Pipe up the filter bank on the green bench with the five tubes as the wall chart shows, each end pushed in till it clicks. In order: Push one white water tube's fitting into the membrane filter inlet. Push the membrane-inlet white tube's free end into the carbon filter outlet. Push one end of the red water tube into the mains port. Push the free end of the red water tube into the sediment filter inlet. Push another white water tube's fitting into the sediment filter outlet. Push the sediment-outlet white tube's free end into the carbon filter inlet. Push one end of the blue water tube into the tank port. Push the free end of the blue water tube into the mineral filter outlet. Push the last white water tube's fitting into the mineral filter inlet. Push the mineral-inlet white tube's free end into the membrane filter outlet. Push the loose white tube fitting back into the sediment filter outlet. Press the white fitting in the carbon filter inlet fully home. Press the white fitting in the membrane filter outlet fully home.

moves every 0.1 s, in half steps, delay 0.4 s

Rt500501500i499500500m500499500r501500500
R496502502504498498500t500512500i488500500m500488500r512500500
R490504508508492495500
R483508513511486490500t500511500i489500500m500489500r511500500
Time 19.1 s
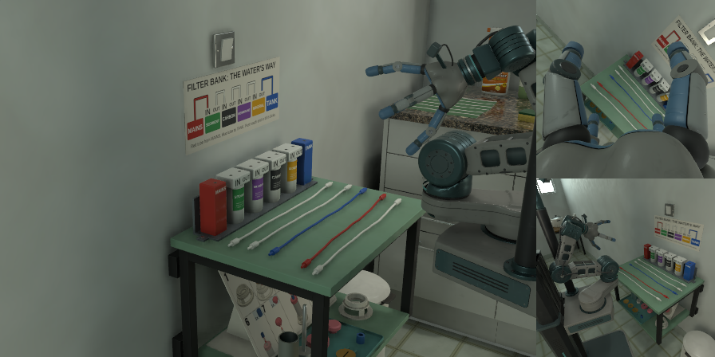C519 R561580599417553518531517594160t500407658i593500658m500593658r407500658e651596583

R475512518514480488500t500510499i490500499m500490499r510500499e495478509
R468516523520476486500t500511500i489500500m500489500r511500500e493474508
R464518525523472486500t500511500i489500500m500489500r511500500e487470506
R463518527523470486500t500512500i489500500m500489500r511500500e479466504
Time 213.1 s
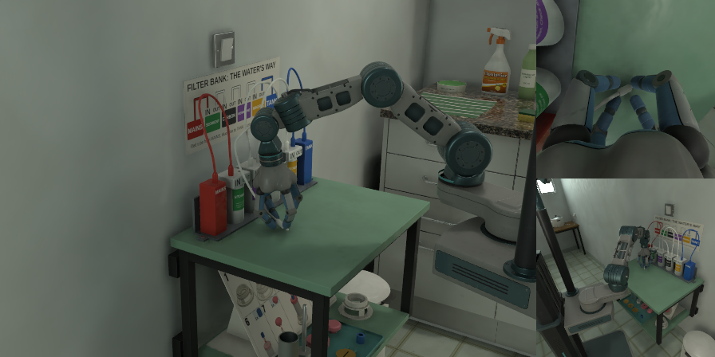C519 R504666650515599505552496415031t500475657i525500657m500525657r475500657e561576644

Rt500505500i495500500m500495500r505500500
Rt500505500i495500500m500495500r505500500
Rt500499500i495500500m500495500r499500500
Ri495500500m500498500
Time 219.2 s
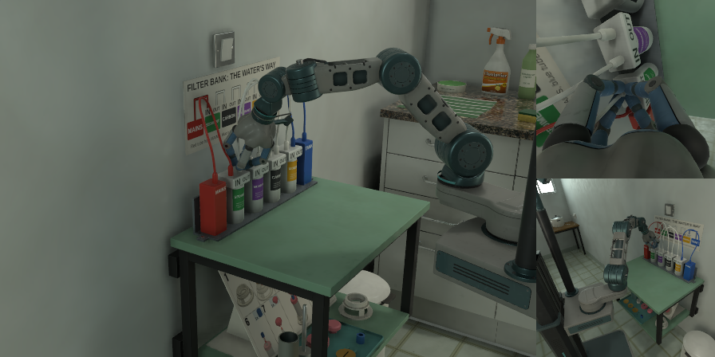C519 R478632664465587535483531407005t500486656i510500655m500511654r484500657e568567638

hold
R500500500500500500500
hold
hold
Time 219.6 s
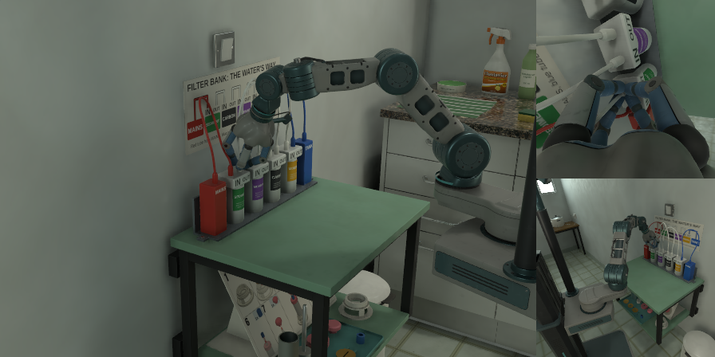C519 R478632664468588535483531406005t500486656i510500655m500511654r484500657e568567637

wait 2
R500498500t500522485i471500476m500470477r536500473
Rt500509493i487500489m500487490r520500486
R498498499t500491500i510500500m500509500r496500497
Rt500484502i521500503m500519503r486500500
R500496500t500482503i523500504m500522504r484500501
Rt500485502i517500503m500516503r482500503
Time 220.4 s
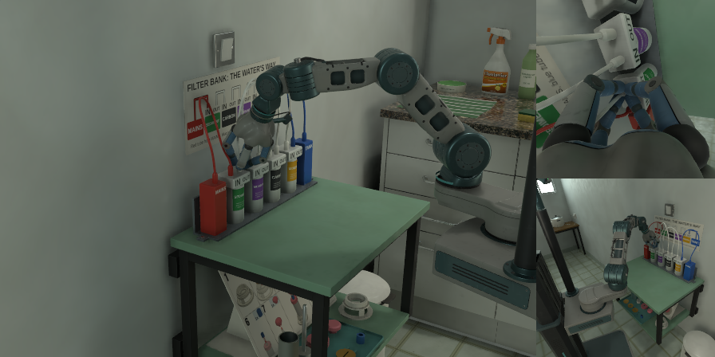C519 R478632664467588535483531406005t500486656i510500655m500511654r484500657e568566637

Rt500490501i506500501m500506501r486500502
Rr489500502
Rt500497501i498500500
Rt500500501
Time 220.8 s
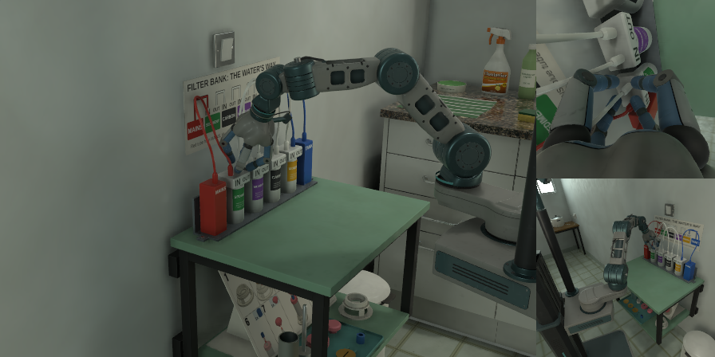C519 R478632664467588535484531406038t500470657i528500657m500528657r474500656e568566637

R501496498t500501500i499500500r497500501
R506486494t500502500r498500501
R517476480t500503499r499500501
R533468459t500503500r500500501
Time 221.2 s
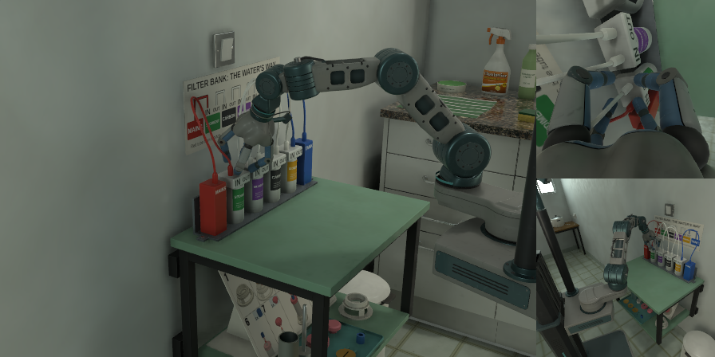C519 R478632664467588535483531406048t500464658i531500657m500531657r465500657e568566637

R555462442t500503500r502500501
R581462434t500502500r503500500
R601468436r504500499
R615478443501502498500r504500499
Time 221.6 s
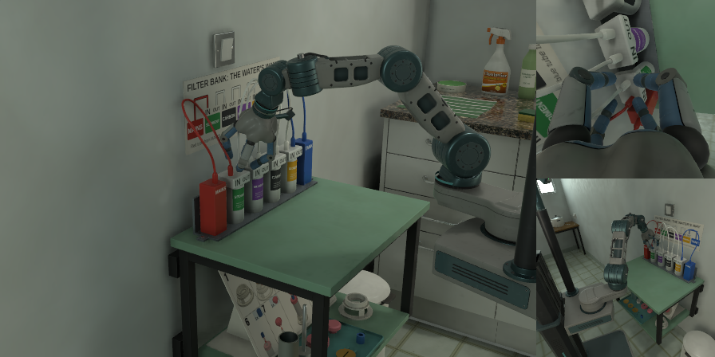C519 R480628661467588535483531406045t500467658i530500657m500531657r464500658e569565636

R624488460504502498500
R628490485
R623494520504502498500
R611498559504502498500
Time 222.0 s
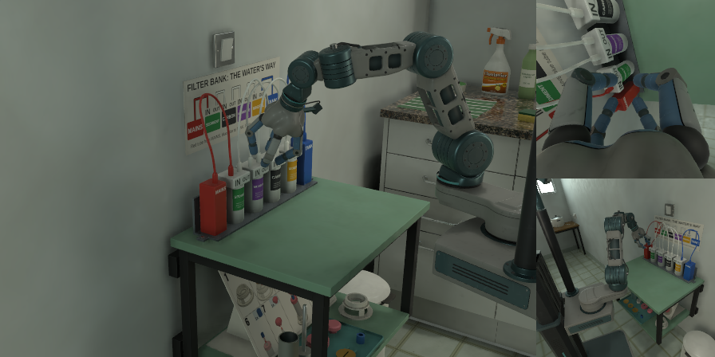C519 R498620648466588535483531406043t500469658i530500657m500531657r467500658e584556634

R597500588504502498500
R585502604504502498500
R575504609505502499500
R571504612504502500500
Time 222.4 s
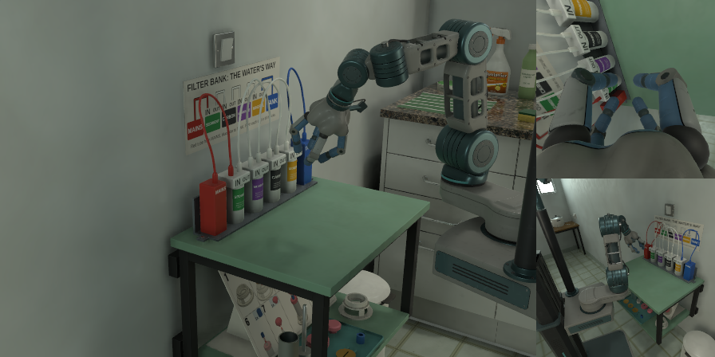C519 R525618647466586538482534408043t500469658i530500657m500531657r469500658e607550640

R571504612504502500500
R571502612504502500500
R569502606506502501500
R565502599506502501500
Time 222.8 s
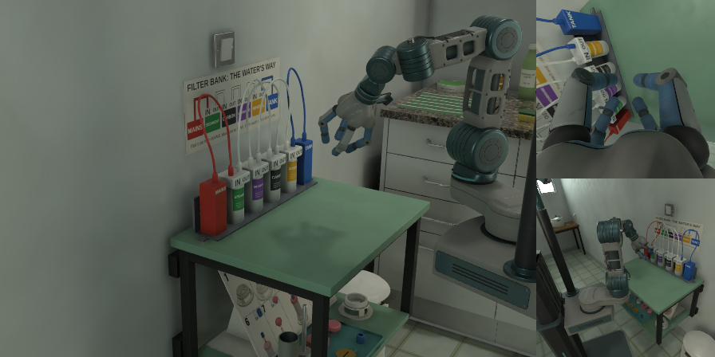C519 R542619670466585541482537409043t500469658i530500657m500531657r469500658e627549650

R554502586
R540502566502502501500
R527500541502502501500
hold
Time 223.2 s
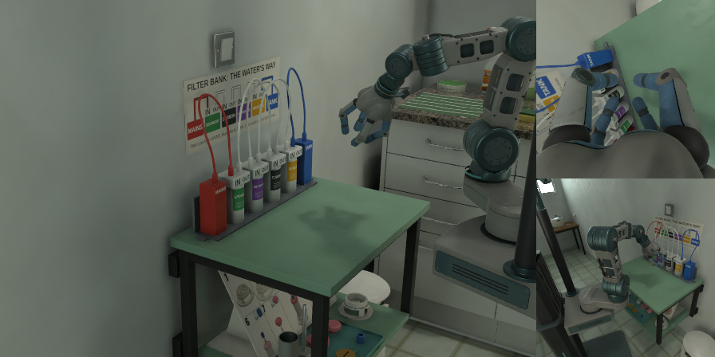C519 R557620694466583545480540411043t500469658i530500657m500531657r469500658e644549652

R502500504
hold
hold
hold
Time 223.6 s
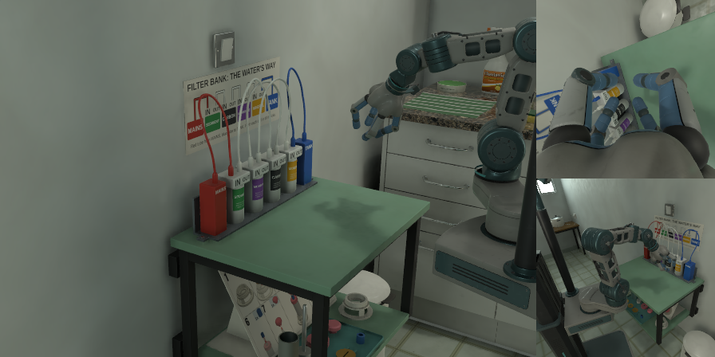C519 R565620706467582546479541411043t500469658i530500657m500531657r469500658e650549650

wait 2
R485500486500498500500t500506500i495500500m500496500r506500500
R465500472500496500500
R444502457500494500500t500506500i495500500m500496500r506500500
R431504445500494500500i497500500m500496500
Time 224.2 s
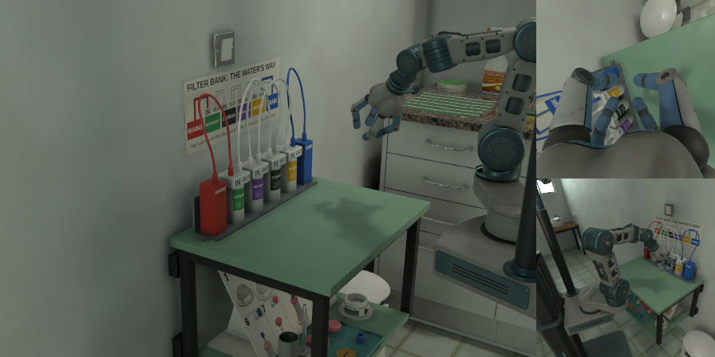C519 R565620706466582546479541411043t500469658i530500657m500531657r469500658e650549650

R418504435498492499500t500505498i493500498m500494498r507500497
R407504429498490499500t500501500i499500500m500497500r501500500
R404506427500490500500r499500500
R401506432499492502500t500498501
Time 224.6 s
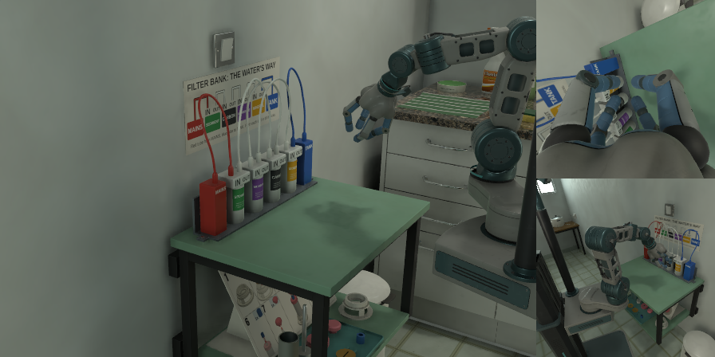C519 R556620699465582545482541411033t500475658i526500657m500527657r475500658e646549651

R394512451499492502500
R390518474499492502500e398514491
R399522505
R417524530
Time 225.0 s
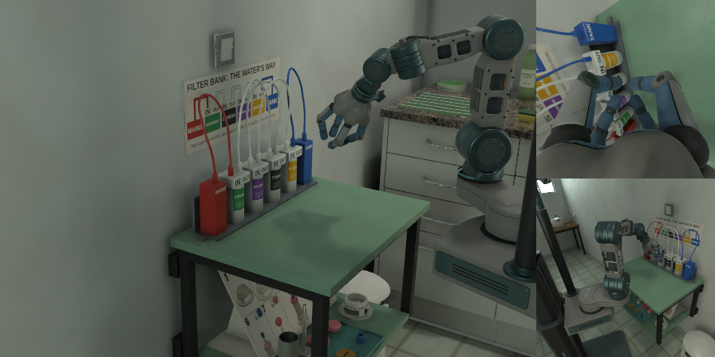C519 R536621684462583542488541409028t500477657i523500657m500524657r477500657e630549651

R434520533
R455514525
R481504517
R496500507
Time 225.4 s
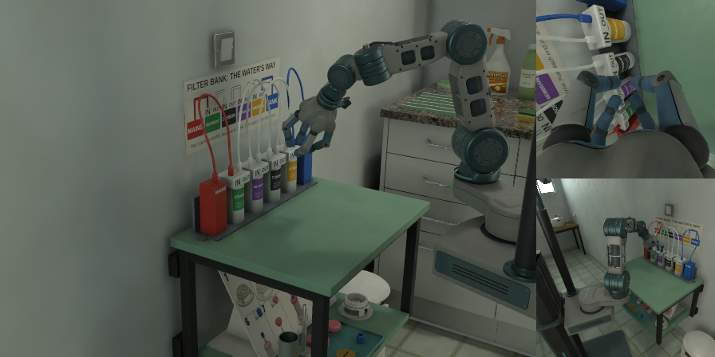C519 R514625680461583540492540409029t500476658i524500657m500524657r476500657e608551649

hold
hold
hold
R489504510
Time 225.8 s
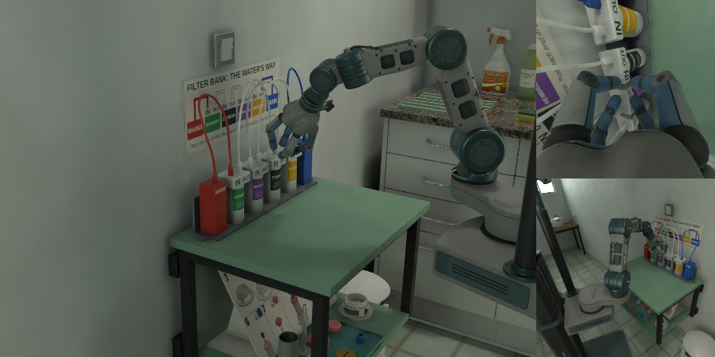C519 R505628685460583540492540409029t500476658i524500657m500524657r476500657e598554649

R480510523
R470514531
R469514533
R475514527500500500500
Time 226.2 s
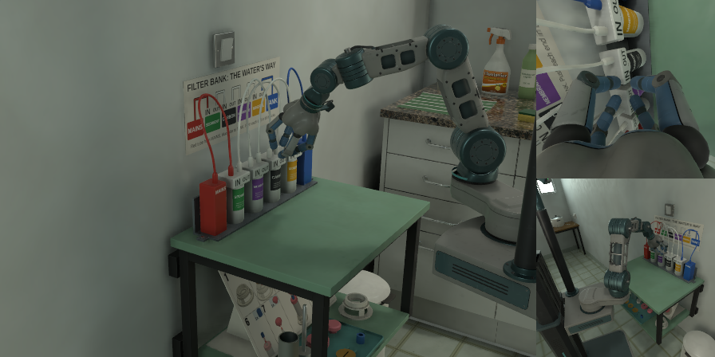C519 R505628685460583540492540409029t500476658i524500657m500524657r476500657e598554650

R483514520
R492508509
R496502502
hold
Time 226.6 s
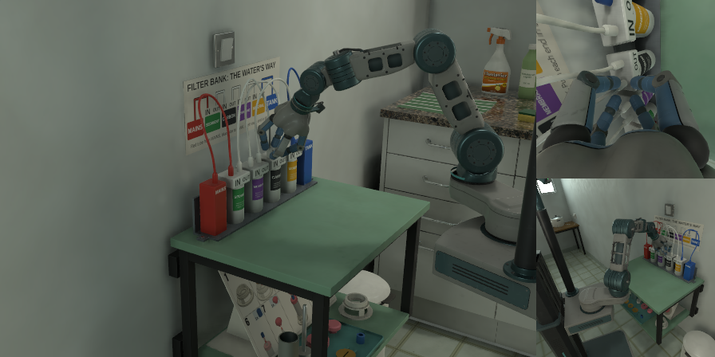C519 R499631691460583540492540409029t500476658i524500657m500524657r476500657e592557652

Rm500501501
Rt500502500i500500501m500500501r501500500
Rt500505500i496500501m500496501r505500500
R499504502498500499500t500505500i496500500m500495500
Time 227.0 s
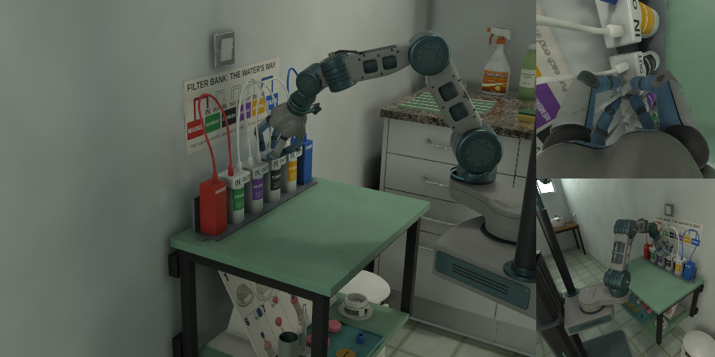C519 R497632693460583540492540409028t500476658i524500657m500523657r476500657e590558653

Rt500506500i495500500m500495500r505500500
Rt500506500i495500500m500495500r505500500
Rt500501500i496500500m500495500r505500500
Ri495500500m500495500r501500500
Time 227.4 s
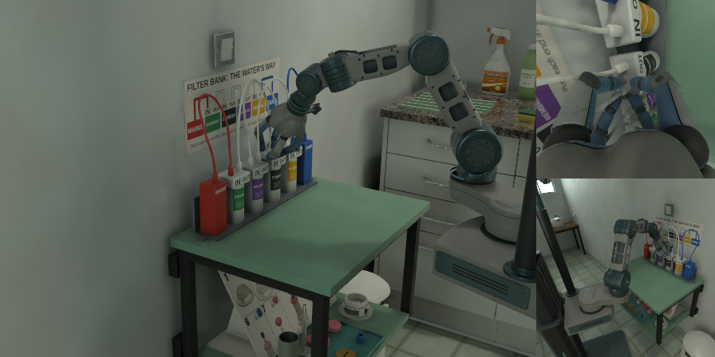C519 R497632693460583540492540409023t500479658i522500658m500521658r478500657e590558652

Ri495500500m500495500
Ri495500500m500495500
Ri495500500m500499500r500500499
Rt500509496i490500494m500490494r512500494
